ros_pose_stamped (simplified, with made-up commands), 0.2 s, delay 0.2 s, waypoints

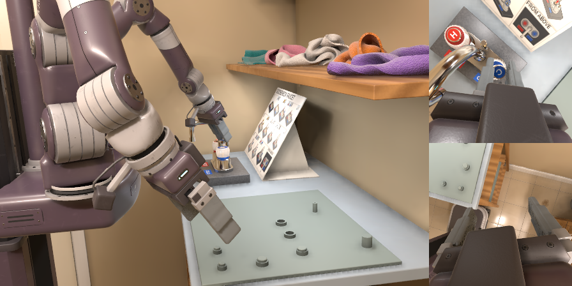R 275 -393 187, 50 23 -83, 43 -90 1, 94. L 406 396 149, 45 27 -85, 52 -86 0, 24. Base. Camera 230 -970 423, 10 97 -21, 99 -12 -6
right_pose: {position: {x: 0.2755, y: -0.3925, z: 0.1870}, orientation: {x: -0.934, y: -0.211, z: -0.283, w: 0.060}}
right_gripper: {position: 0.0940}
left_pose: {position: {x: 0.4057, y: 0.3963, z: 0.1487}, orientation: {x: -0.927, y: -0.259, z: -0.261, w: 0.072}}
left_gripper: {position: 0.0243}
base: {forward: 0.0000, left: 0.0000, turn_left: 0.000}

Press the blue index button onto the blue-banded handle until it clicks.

right_pose: {position: {x: 0.2760, y: -0.3931, z: 0.1867}, orientation: {x: -0.934, y: -0.211, z: -0.283, w: 0.060}}
left_pose: {position: {x: 0.4042, y: 0.4024, z: 0.1441}, orientation: {x: -0.925, y: -0.263, z: -0.263, w: 0.075}}
left_gripper: {position: 0.0122}
base: {forward: 0.0007, left: 0.0000, turn_left: 0.001}
